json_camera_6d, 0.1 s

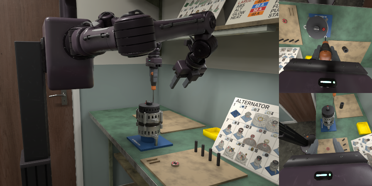R 157 -33 935, -28 59 76, 91 -7 40, 50. L 78 -75 1316, 0 99 17, -38 -16 91, 32. Base. Camera 494, 0 -99 -17
{"right": {"position": [0.157, -0.033, 0.935], "rotation": [-0.291, -0.807, 0.514, 0.913, -0.074, 0.400], "gripper": 0.050}, "left": {"position": [0.078, -0.075, 1.316], "rotation": [-0.925, 0.065, -0.373, -0.379, -0.156, 0.912], "gripper": 0.032}, "base": [0.000, 0.000, 0.000]}

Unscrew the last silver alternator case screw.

{"right": {"position": [0.158, -0.032, 0.936], "rotation": [-0.290, -0.806, 0.516, 0.913, -0.073, 0.400], "gripper": 0.050}, "left": {"position": [0.078, -0.078, 1.315], "rotation": [-0.941, 0.057, -0.334, -0.338, -0.160, 0.927], "gripper": 0.023}, "base": [0.000, 0.000, 0.000]}
